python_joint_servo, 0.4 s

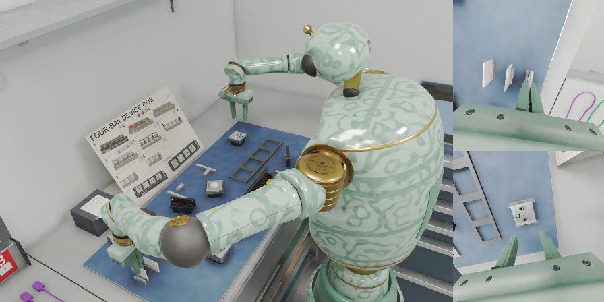R joints 95 41 -89 70 -127 106 -93, 600 -315 117, 0 -1 -100, 100 -2 0, 44. L joints 107 65 -117 88 118 -82 44, 499 442 62, 0 -1 -100, 1 100 -1, 2. Torso joints 282. Base. Camera -121 884 904, 46 -69 -56, -86 -51 -8
right.servo_j([1.663, 0.721, -1.551, 1.223, -2.210, 1.846, -1.631])
right.gripper.move(0.044)
left.servo_j([1.870, 1.143, -2.041, 1.538, 2.059, -1.437, 0.766])
left.gripper.move(0.002)
torso.move(0.282)
base.move(0.000, 0.000, 0.000)

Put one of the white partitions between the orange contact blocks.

right.servo_j([1.658, 0.720, -1.551, 1.221, -2.210, 1.843, -1.631])
left.servo_j([2.000, 1.164, -2.058, 1.610, 2.135, -1.568, 0.855])
left.gripper.move(0.000)
torso.move(0.283)
